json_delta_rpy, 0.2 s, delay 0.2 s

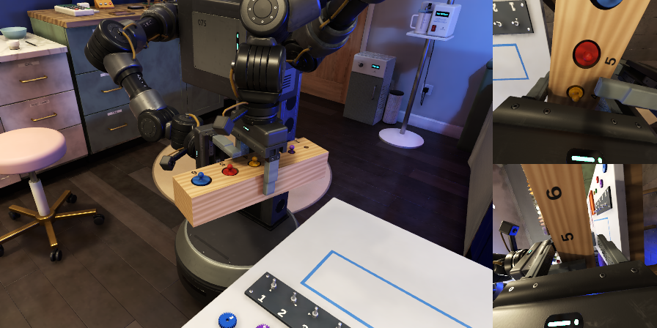R 453 363 121, 27 96 0, -1 1 -100, 82. L 431 400 120, 0 0 -100, -26 -96 0, 75. Camera 876 751 482, -66 -56 -51, -66 75 3

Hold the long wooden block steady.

{"right": {"grip": 0.38}, "left": {"grip": 0.59}}
